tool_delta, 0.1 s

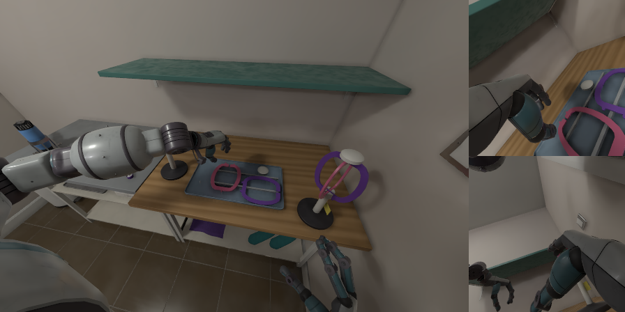R 180 473 128, -47 -8 88, 52 -83 20, 119, tips 21 -14 152, 30 130 154, 6 130 154. L -66 457 537, 10 95 30, -63 30 -72, 47, tips 21 -24 153, 34 -91 155, 9 -91 154. Base. Head 24 41. Camera 598, 0 66 75, 100 0 0

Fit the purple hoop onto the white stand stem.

R500500500t500500500i500500500m500500500 L553479511503499482501t500500500i500500500m500499499 B500500500 E500500
